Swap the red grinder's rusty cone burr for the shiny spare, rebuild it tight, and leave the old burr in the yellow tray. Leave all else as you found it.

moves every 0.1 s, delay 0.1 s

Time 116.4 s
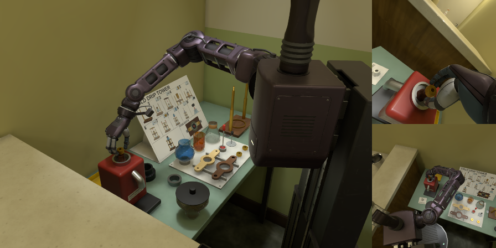C530 R446653469500600500432500426030t513518604i520561605m506561605r492534554l482533550e511575510

R501499499501517500500r500500501e492473489
R502499499500517500500e494483492
R502499498500516499500e499494498
R502500498499516499500
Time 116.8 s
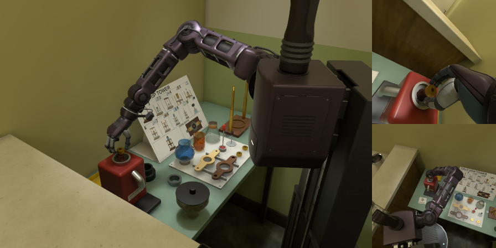C530 R446653469500600501418500443030t513518604i520561605m506561605r492533555l482533550e509566506

R500500499500516500500
R500499499500516501500
R500499499500516501500
R500499499500516500500
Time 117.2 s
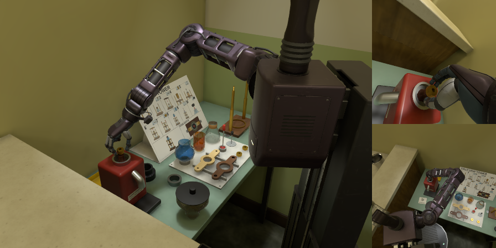C530 R446653469501600500407501462030t513518604i520561605m506561605r492533555l482533550e511570509

R500500499500517500500e506518506
R501500499501530500500
R501500500501545500500
R500499499500555500500
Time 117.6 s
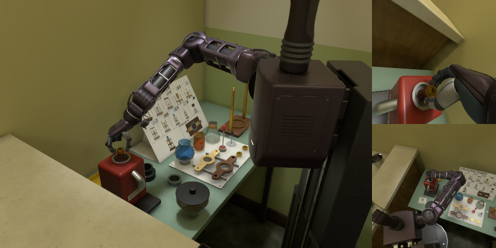C530 R446653469501600500401501489030t513518604i520561605m506561605r492533555l482533550e513577511

R500499498500558500500e472505475
R501500498501558500500e464490465
R500499498501557500500
R500499499501558500500
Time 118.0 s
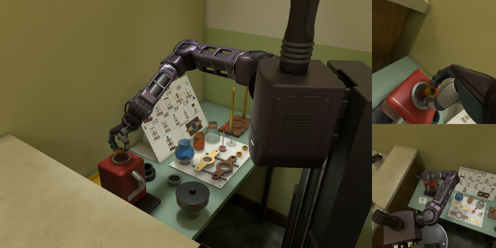C530 R446653469501600499421501561030t513518604i520561605m506561605r492533555l482533550e503580502

R502500499501558499500e464467442
R500497500502558500500e469467439
R501498499501557500500e477482445
R500498499500550500500e483492454
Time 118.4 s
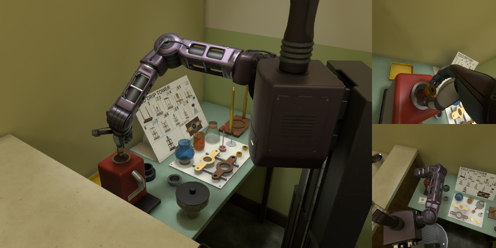C530 R446654469500600500488500599030t513518604i520561605m506561605r492533555l482533550e490571482

R500498499500540500500e490497466
R500498499500524500500
R501498499500510500500
hold
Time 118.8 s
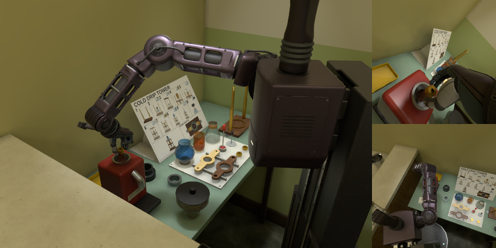C530 R446653469500600500542500591030t513518604i520561605m506561605r492533555l482533550e485569468

hold
hold
Rt500505500i500495500m500495500
R501500499500499500500
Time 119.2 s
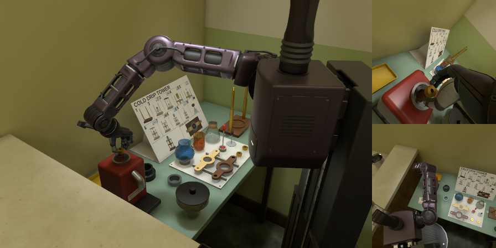C530 R446653469500600499544501590030t513518604i520560605m506561605r492533555l482533550e485569468

R501499499500498500500i500494500m500495500
R501499499t500504500i500494500m500495500e500497498
R501499499501498500500t500499500i500494500m500495500
R501499499500496500500i500500499m500494500
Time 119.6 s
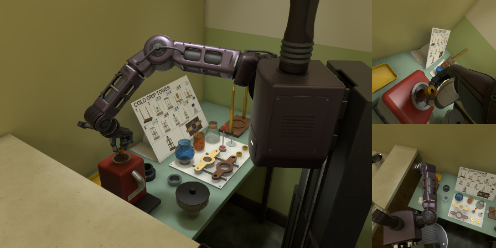C530 R446653469500600499542501591020t513521605i520554606m506554606r492533555l482533550e485568468

R501499499500485500500t500506499i500497499m500498499
R500499499500472500500t501513497i499494498m500497498r500500498l500500498
R500499499500458500500
R501499499500449500500m500496498r500500497l501500498e511486526
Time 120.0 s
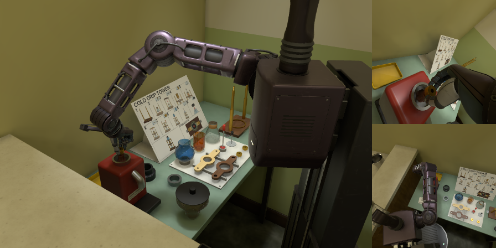C530 R446653469500600500517500599019t513522604i520553605m506553605r492533554l482533549e486566469

R502500499500444500500t501512497i499494498m499495498l501500498e516497542
R502500499499443500500t501514496i499493498m499494497r500500498e523509556
R501500498499443500500t500515496i499491497m500493497r500500498l500500498e529519561
R501499498499443501500t500514496r500500498l500500498e536527562
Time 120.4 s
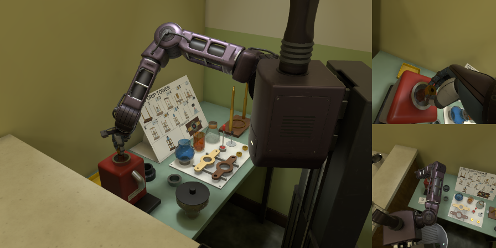C530 R446653469501600499444501583018t514523604i520554606m505553605r492533552l483533547e492563484

R501499498500443501500r500500498e541530558
R502499498500442501500r500500498l500500498e544530551
R502499499500442501500e537521536
R502500499499444500500
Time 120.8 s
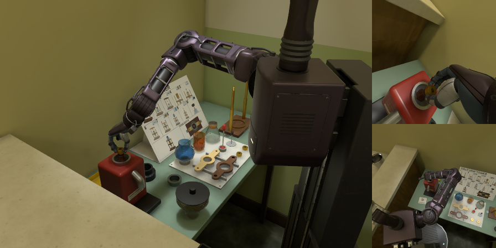C530 R446653469501600500402501519017t512524604i521554605m506554605r492533549l482533544e506574505

R502499499499457500500r499501499l500501499
R501499499499470500500
R502500498500479500500
R502500498500481500500
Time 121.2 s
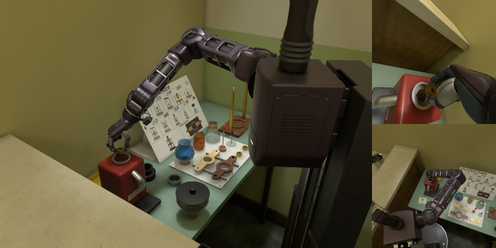C530 R446653469500600500407500465017t512524604i521554605m506554605r491534548l482534543e512573510

R502499499500482500500r500501499l500501499e491484490
R500499500500481500500
R500500499500477500500t504513496m499491496r500501499
R501499499500472499500
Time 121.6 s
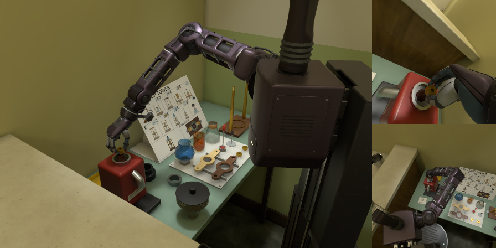C530 R445653469500600501419500441017t512523604i521553605m506554605r492535547l482535543e510568508

R502499500500469500500i498492498m500493497r500501500
R502499499500463500500e501536499
R502499499500454500500
R502499499500446500500
